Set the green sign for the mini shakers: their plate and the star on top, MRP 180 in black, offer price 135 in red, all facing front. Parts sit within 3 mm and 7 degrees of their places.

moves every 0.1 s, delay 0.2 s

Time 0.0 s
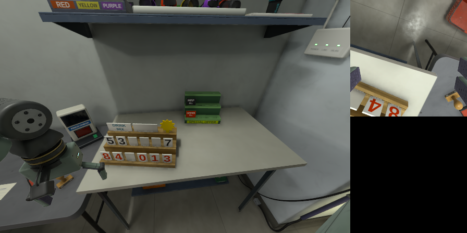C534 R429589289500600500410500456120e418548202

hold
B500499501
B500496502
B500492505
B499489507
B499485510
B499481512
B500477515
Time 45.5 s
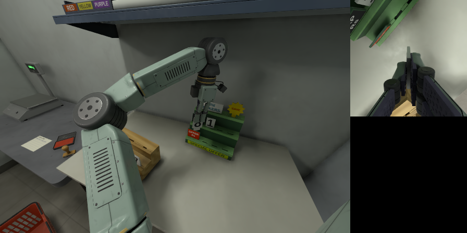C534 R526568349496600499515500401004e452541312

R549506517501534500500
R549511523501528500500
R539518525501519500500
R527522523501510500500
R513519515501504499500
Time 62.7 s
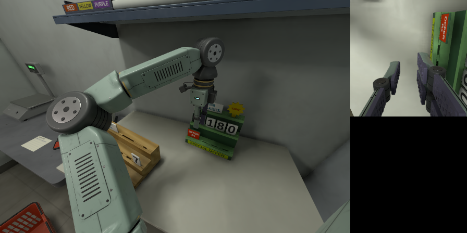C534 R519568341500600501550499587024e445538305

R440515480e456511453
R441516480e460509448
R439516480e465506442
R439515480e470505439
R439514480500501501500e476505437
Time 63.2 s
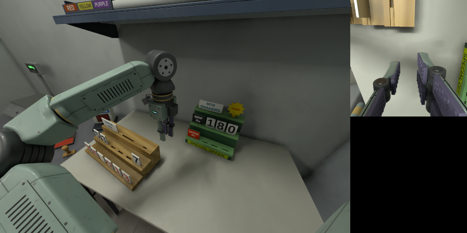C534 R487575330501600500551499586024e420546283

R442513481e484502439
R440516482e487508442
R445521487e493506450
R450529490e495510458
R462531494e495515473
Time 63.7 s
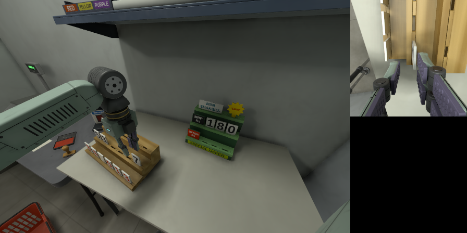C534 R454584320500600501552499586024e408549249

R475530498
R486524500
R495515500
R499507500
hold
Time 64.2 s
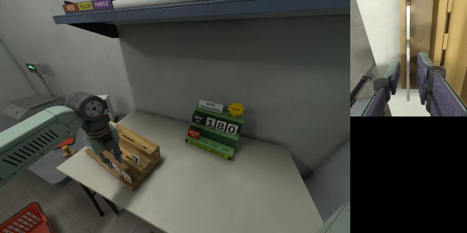C534 R439599317500600500552500586024e406557236

hold
hold
R500504500
R500509500
R500513500
R500514501
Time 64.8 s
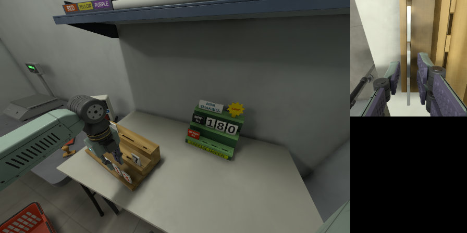C534 R439601317500600500552500586024e405558235

R500512500
R500509500
R500504500
hold
hold
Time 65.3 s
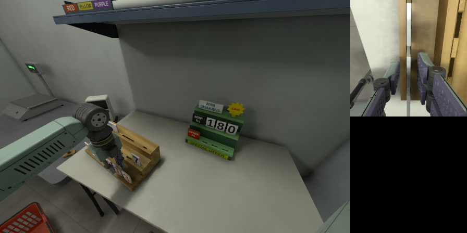C534 R439607317500600500552500586024e405561235

R500500500500500500476
hold
hold
hold
hold
hold
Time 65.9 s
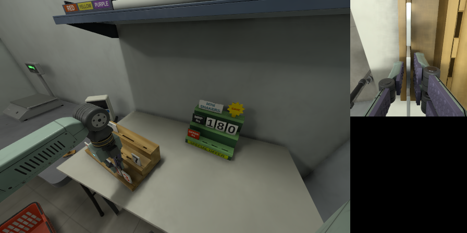C534 R439607317500600500552500586010e405561235

hold
hold
hold
hold
hold
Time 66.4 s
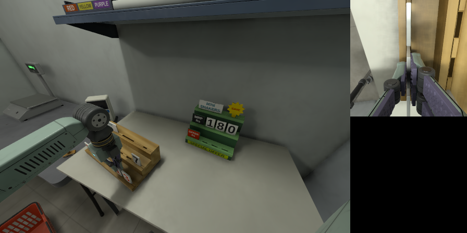C534 R439607317500600500552500586004e405561235

hold
R500496500
R500491500
R500486501
R501481502
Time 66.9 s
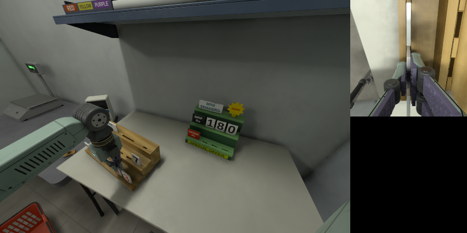C534 R439606317500600500552500586004e405561235

R505475507
R508468515
R511464524
R512461529
R516467529
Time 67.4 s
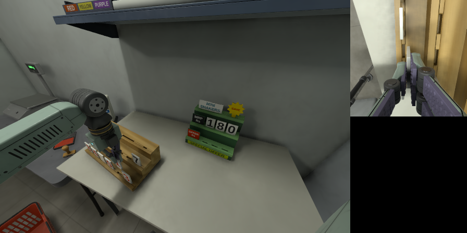C534 R441595321500600500552500586004e406554240

R522475527e511483534
R534484522501499501500e513485534
R546489518
R556494514501500501500
R560497511e517492539
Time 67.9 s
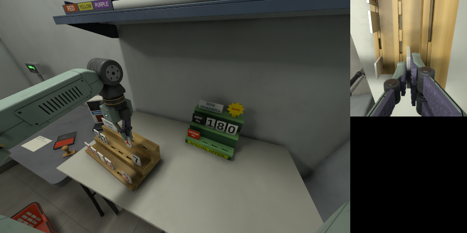C534 R452579335499600500551500586004e412543258

R563500509501499500500e518499544
R561502509501499500500e522499543
R562502508e526502547
R563503508501500500500e531500546
R563505509e534505548
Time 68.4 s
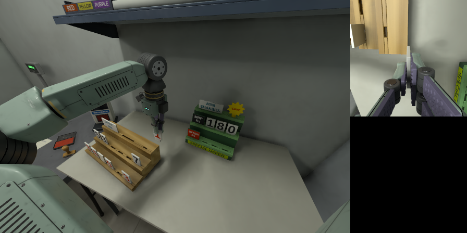C534 R484577342497600501550500586004e423537279

R561507510501499501500e538506546
R561509512e542502540
R559512514e545498533
R555516519501500500500e544501530
R547521522e541506527
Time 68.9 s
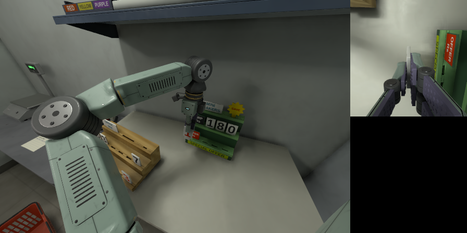C534 R517580347495600502550501587004e442539304

R533525522
R520526520
R508520513
R502514507
R499507502
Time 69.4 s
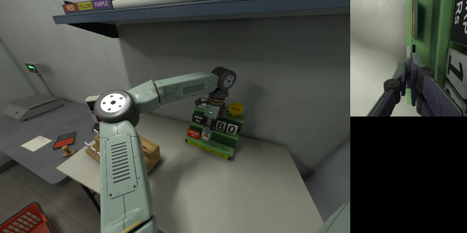C534 R539591358495600502550501587004e461542317

hold
hold
R500500501
R500501501
R500503500
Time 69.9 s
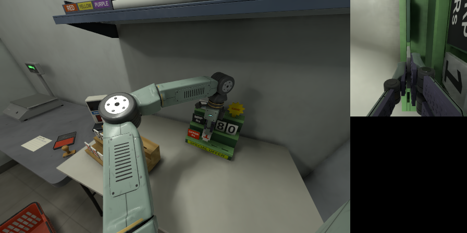C534 R539595359496600503550500587004e461544318

R499505499
R499507500
R500507500
R501505499
R502504499
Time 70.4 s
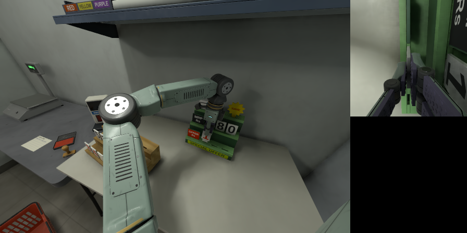C534 R539597360495600503550500587004e461545319

R500504500499500499500
R498505501498500497500
R498506501498500496500
R498505501
R499503501
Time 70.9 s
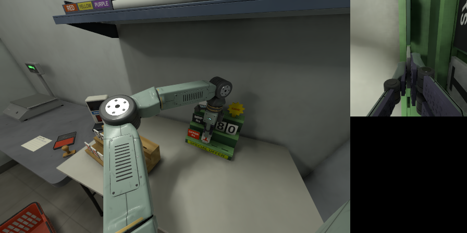C534 R539600360497600501550500587004e460546319

hold
hold
hold
R500500500500500500510
R500500500500500499507
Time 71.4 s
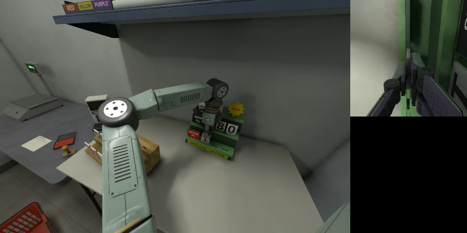C534 R539601360499600500550500587004e459548319

hold
hold
hold
hold
hold
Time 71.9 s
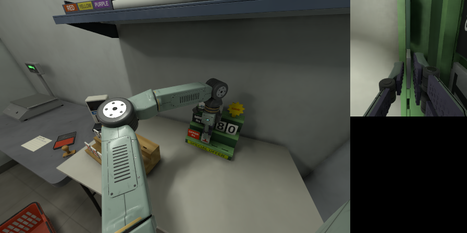C534 R539601360500600500550500587013e458548319

hold
hold
R500495500
R500489499
R498480498
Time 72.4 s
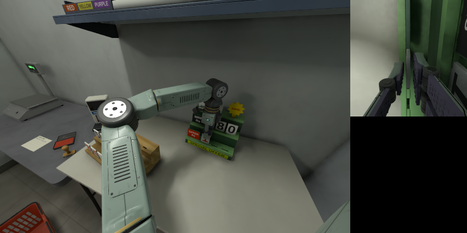C534 R539601360500600500550500587013e458548319

R494475497
R484472491
R474472484499500500511
R462475478499500499500e466494478
R454479474499500499500
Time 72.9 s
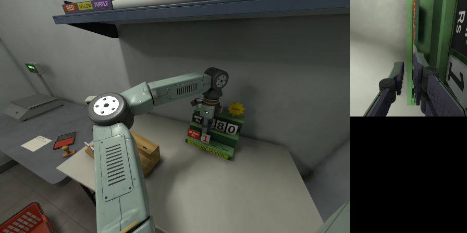C534 R534589357500600500550500587013e456543316

R448485470498500498500
R448491469497501497500
R447497469497501497500e454514462
R445500468497501497500e455520460
R445502468497500497500e458523457
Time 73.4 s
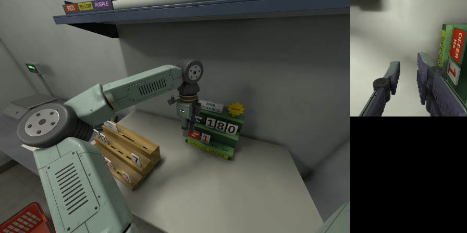C534 R509581342504600499550499586024e434542299

R446503469497500497500e464514449
R445503468497501497500e468508440
R445503468497501497500e474504436
R447506469497501497500e482500434
R446510471497501498500e487501434
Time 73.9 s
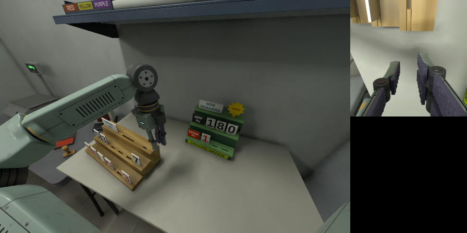C534 R480582324511599495551499586024e413551272

R451517476498500498500e493502442
R459523483498500499500e496505455
R469528490e496512471
R479529495499500500500e495518485
R489523498e497512493
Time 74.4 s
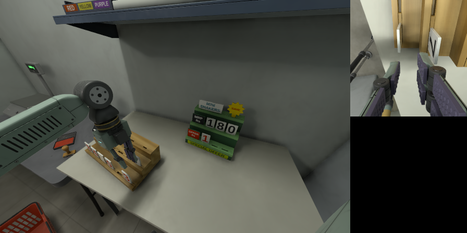C534 R455590311515599491552500586024e407552240

R496515499
R499507500
hold
hold
hold
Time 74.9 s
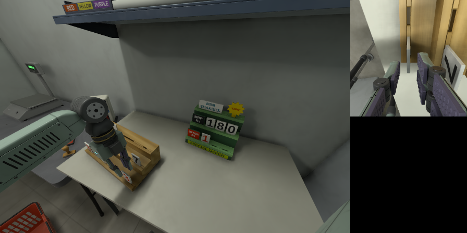C534 R451599310515598491552500586024e405558235

R501504500
R501509500
R501514500
R500515500
R500513500
R500509500
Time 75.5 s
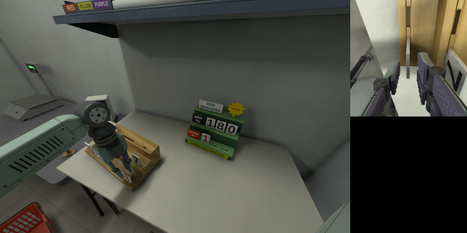C534 R451603310515598491552500586024e405560235

R500505500
hold
hold
R500499500500500500476
hold
R500500500
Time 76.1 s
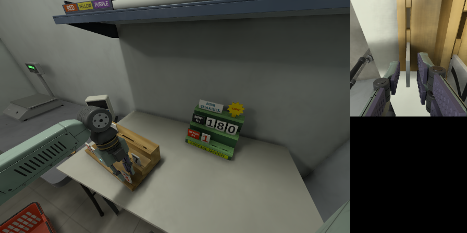C534 R451607310515598491552500586024e404562235

hold
hold
hold
hold
hold
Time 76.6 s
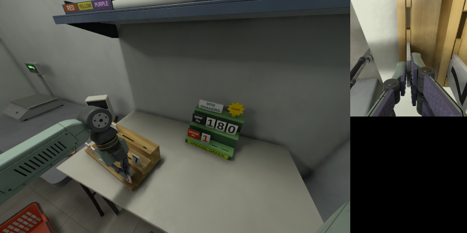C534 R451607310515598491552500586005e405562235

hold
hold
hold
hold
R500496500
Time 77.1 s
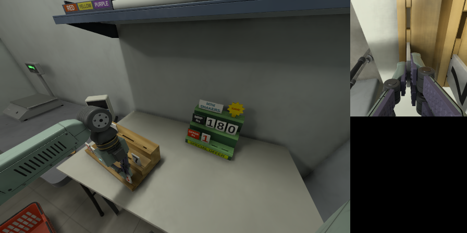C534 R451607310515598491552500586004e405562235

R500491500
R500486500
R502483499
R509476498
R518471499
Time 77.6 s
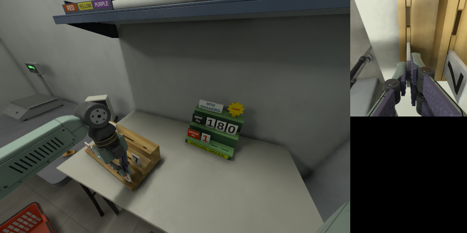C534 R451602310515598491551500586004e405560235

R531468501
R541469504500500500500e508475525
R549475509
R554483515500500500500e514475542
R556491520500499500500e513488554
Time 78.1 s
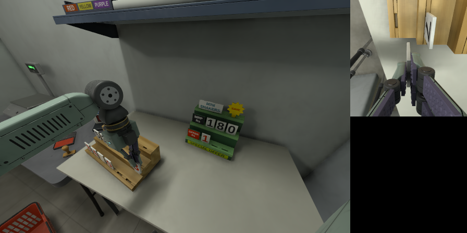C534 R466587311514599491552500586004e408549242

R557495522501499500500e514499563
R557497522e520500564
R558498522501500500500e525504564
R559498522501499500500e532505564
R558498521501499500500e536504558
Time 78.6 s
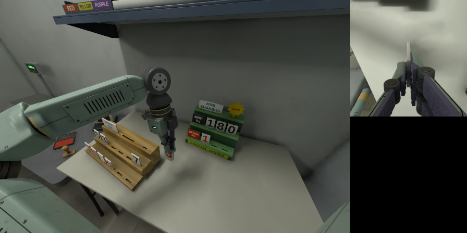C534 R496582322513599492551501586004e416542271

R558499521e543498552
R558500523501500501500e545504550
R556503526e548506546
R553509529501499500500e547503537
R545515532e543502528
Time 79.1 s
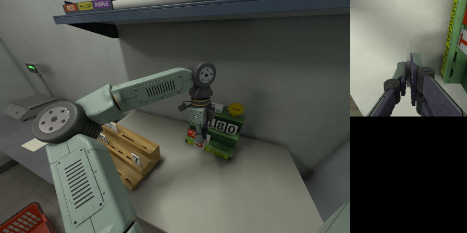C534 R528581334511599492551501586004e437543303

R538519534502499500500e537507523
R528522531
R519523524
R509520515
R503515508
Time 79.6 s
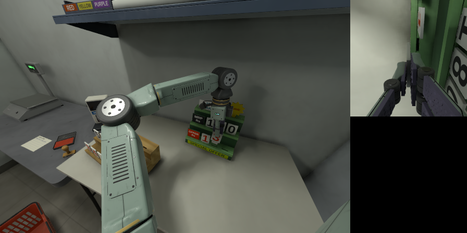C534 R548590350510599493549501587004e460545318

hold
hold
hold
R500503501
R500506500
R500508500500501500500
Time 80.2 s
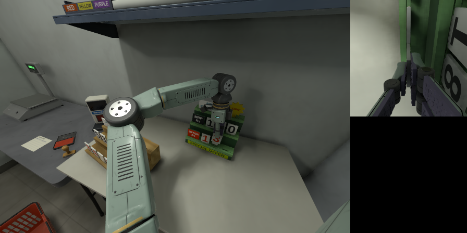C534 R550595353511599494549500587004e462548321

R500508500
R501506499
R501504499
R500504500499500498500
R498506501498500497500
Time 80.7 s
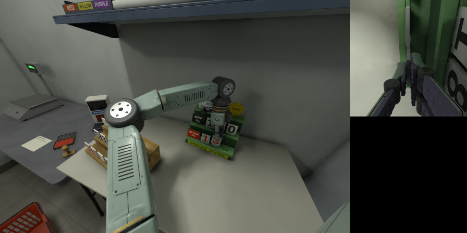C534 R550598353511599494550500587004e462550321

R497506501498500497500
R498505501499500498500
hold
hold
hold
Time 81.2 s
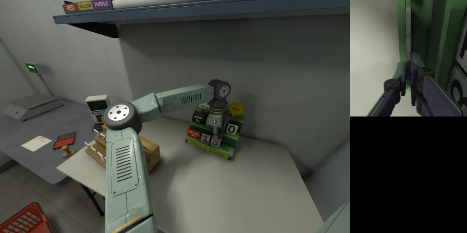C534 R549601354515599492550500587004e459553321

R500500500500500500510
R500500500500500500507
hold
hold
hold
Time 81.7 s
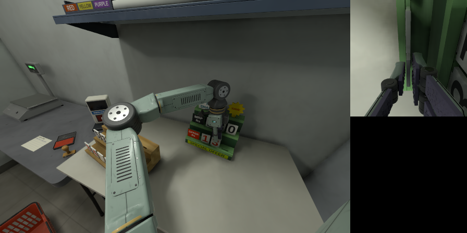C534 R549601354515599492550500587013e459553321

hold
hold
R500495500
R499489500
R497482500
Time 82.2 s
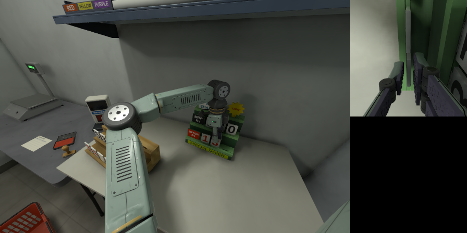C534 R549601354515599491550500587013e459553321

R493478499
R482479498
R469481496500500500511
R456481494e467497482
R446481493500500501500e462498477
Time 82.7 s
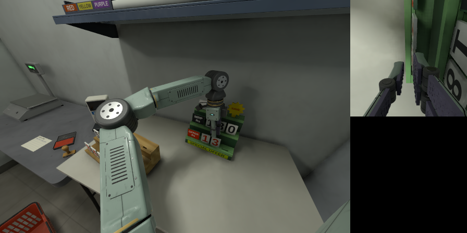C534 R544591353515599492550500587013e457549319

R442484492500500502500e461498473
R439486491501500502500e461499470
R438490491501501503500e462502468
R438494491501501503500e465504467
R438499491501500503500e467507466
